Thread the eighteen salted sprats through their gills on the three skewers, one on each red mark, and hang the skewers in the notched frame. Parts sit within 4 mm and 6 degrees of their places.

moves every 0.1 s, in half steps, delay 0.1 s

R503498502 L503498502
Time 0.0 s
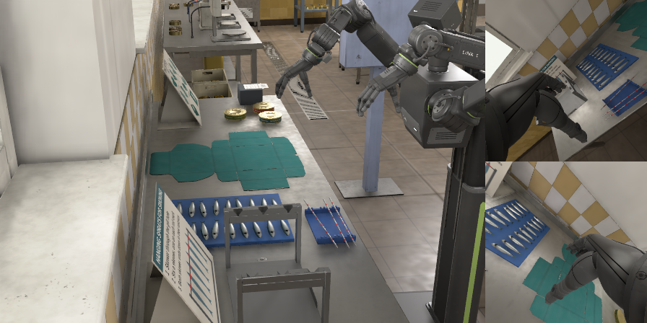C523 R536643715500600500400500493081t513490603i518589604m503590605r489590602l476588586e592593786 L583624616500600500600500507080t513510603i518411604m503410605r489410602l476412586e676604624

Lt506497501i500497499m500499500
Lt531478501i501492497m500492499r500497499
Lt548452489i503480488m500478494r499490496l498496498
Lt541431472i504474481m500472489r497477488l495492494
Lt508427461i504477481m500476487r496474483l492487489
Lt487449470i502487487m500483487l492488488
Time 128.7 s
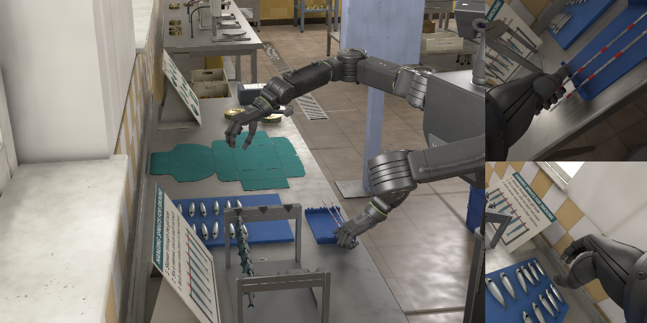C523 R492661654471594482420466451029t513518605i520560605m505560605r492534556l482533551e582620720 L571725616500600500599500513000t554420567i519454569m504453572r490456568l475459559e580642555

L497500498i500504491m500505490r500504490l500503492
L497500498i500499500m501500500r500500501l500500501
L497498498t499499500i500500499m500500499r500499500l501500500
L497498498t497499500m500500499r500500499
L496498499i500500499m499500498r500500499l500500499e502508497
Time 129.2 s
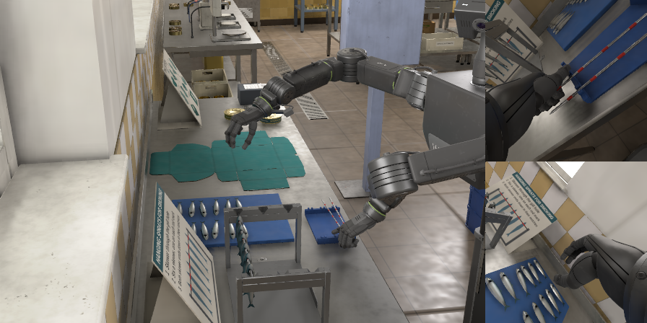C523 R492661654471594482420466451029t513518605i520560605m505560605r492534556l482533551e582620720 L570725615500600500599500513000t554419567i519457561m505458563r490460560l476462553e581643554

L496500499t498499500i500500498m500500498r500500498
L497500498t496498499m500500498
L497500498i500500497m500500497r500500498l500500499
L497498498m500500497r500500498
L497498498t498499499i500500498m500500497r500500498e502506494
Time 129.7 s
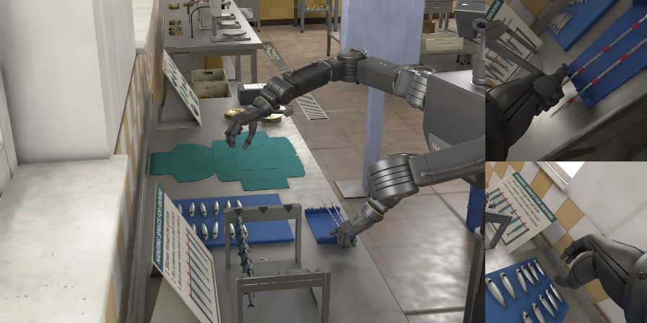C523 R492661654471594482420466451029t513518605i520560605m505560605r492534556l482533551e582620720 L569725615500600500599500513000t549417566i519458558m504458559r490460557l476462551e581644554

L497498498i500500498m500500497r500500498l500500499
Lt498500500i500500498r500500498
Lt499500500i500500498m500500497r500500498l500500499
Lt499500500i500500498r500500498l500500499
Li500500498m500500498r500500498
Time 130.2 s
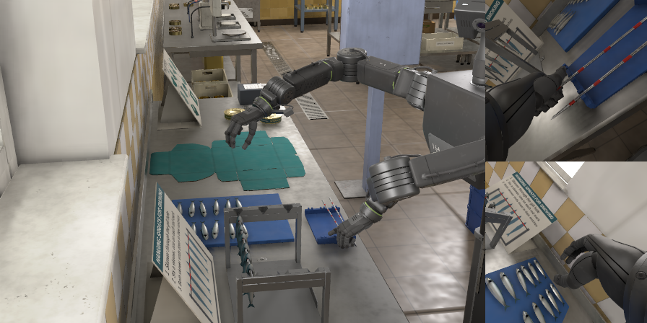C523 R492661654471594482420466451029t513518605i520560605m505560605r492534556l482533551e582620720 L568725615500600500599500512000t546416566i519458555m504458555r490460553l476462550e581644553

Li500500498m500500497r500500498l500500499
Li500500498r500500498
Li500500498l500500499
Li500500498m500499497r500500498
L502498501503502502500l500500499e503508492
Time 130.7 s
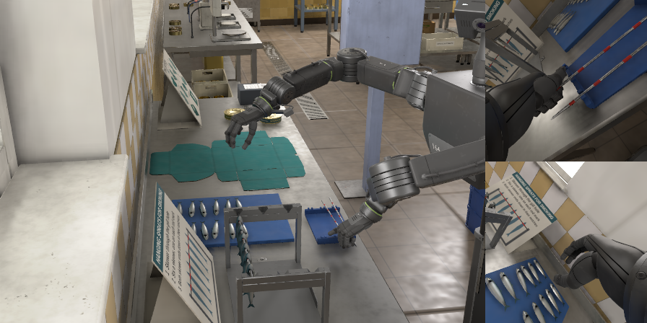C523 R492661654471594482420466451029t513518605i520560605m505560605r492534556l482533551e582620720 L568725615500600500599500513000t545416565i519458552m504459552r490460551l476462548e581644553

L500496503508502506500i501500498m500499497r500500498e506518485
L498494506519502511500m500499497l500500499e510528468
L497492508529504518500i500499498m500499497r500500498e516540455
L498492510534506524500i500499498m500499497l500500499e523552446
L495494511537508528500r499499498e532560444
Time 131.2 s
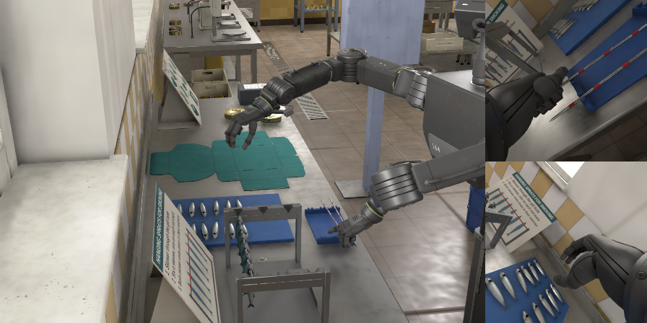C523 R492661654471594482420466451029t513518605i520560605m505560605r492534556l482533551e582620720 L567725617495600508599504511000t545416565i519459551m504460549r490461549l476462547e582648549

L495496511538508529500i500499498m500499497r499499498e536564445
L495496511540510530500i500499498l500500499e542566447
L496498512539512532500i500499498m500499497r500499498e548568448
L495496511536512532500i500499498e550564452
L496494509534512536500i500499498m500499497r500499498l500500499e554564457
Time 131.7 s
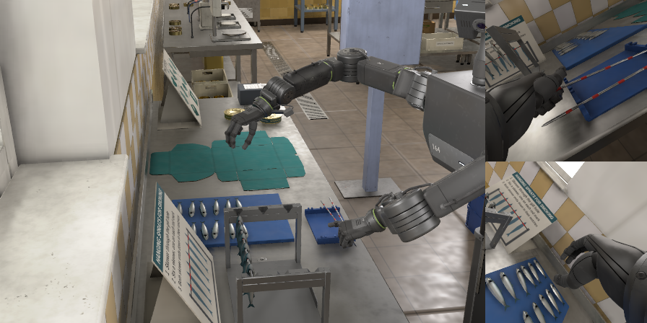C523 R492661654471594482420466451029t513518605i520560605m505560605r492534556l482533551e582620720 L565723620478592534598520508000t545416565i519460549m504462547r489462548l476462546e589660538

L495488507532512537500i500499498e556560461
L495478507529512539500i500499498r500499498e556556466
L495468504525510542500l500500499e554550472
L496454502518508544500r500499498e546542476
L494440498515506545500
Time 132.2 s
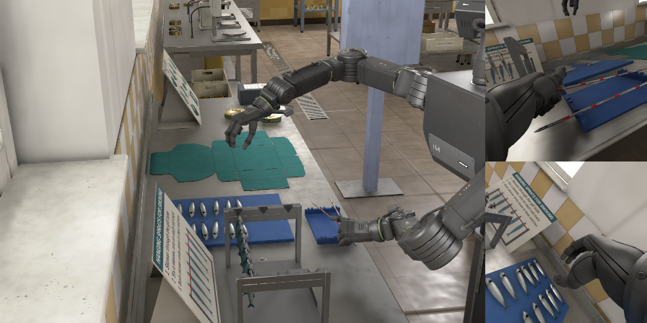C523 R492661654471594482420466451029t513518605i520560605m505560605r492534556l482533551e582620720 L563720622461575553590542507000t545416565i519461548m504462545r489462546l476462545e600671530

L493422493513504541500r500499498
L491406484512502535500r500499498l500500499e520500465
L488392472511500527500
L484382457509498516500r500499498
L479378446506494512500e497452442
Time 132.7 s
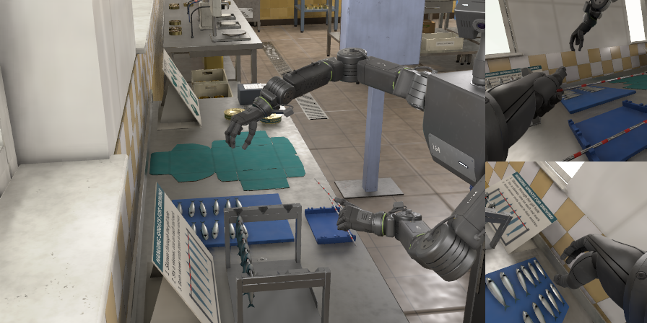C523 R492661654471594482420466451029t513518605i520560605m505560605r492534556l482533551e582620720 L561704621445559560577563509000t545416565i519461547m504462545r490463545l476462544e605674524

L476378437504490508500r500499498e492442441
L472382429501488506500r500499498e494436439
L469388422500486503500l500500499e500434437
L466394413500484503500r500499498e506430436
L465400407500484503500e514428434
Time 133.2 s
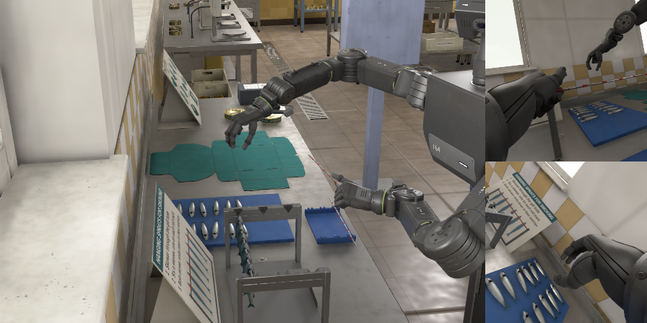C523 R492661654471594482420466451029t513518605i520560605m505560605r492534556l482533551e582620720 L555681608439555558574566515000t545416565i519461547m504462545r490464543l476462543e604662512

L461408402500482503500e521430434
L461416399500482503500i500499500m500499500r500499500l500500501e529432437
L460426394502480501500r500500501e536434438
L457434390502480501500i500500499m500499499r500500499l500500499
L456444389500478500500
